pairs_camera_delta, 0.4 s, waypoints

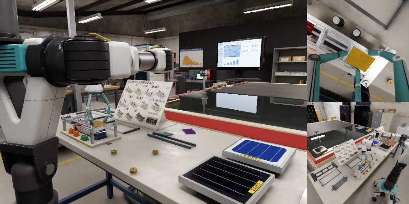R -289 96 1062, 1 99 17, 73 11 -68, 65, tips 0 -39 199, 34 20 200, -34 20 199. Base. Camera 374, -2 -98 -18

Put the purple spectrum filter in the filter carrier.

position x=-2 y=+0 z=-2 rotation rx=+0.0 ry=-0.1 rz=+0.0 grip=-1 thumb thumb_x=+0 thumb_y=+0 thumb_z=+0 index index_x=+0 index_y=-1 index_z=+0 middle middle_x=+0 middle_y=+0 middle_z=+0 | base forward=+0 left=+0 turn_left=+0.0
